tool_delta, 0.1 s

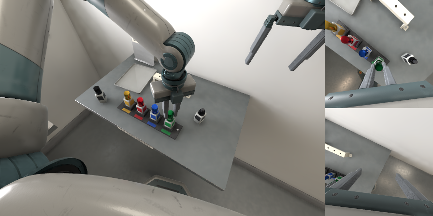R 364 269 379, 0 100 0, 97 0 -25, 128. L 31 431 278, 0 100 0, 96 0 29, 27. Base. Camera 537, 0 81 58, 100 0 0

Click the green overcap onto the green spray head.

R500500500500500500500 L500500505500500500474 B500500500
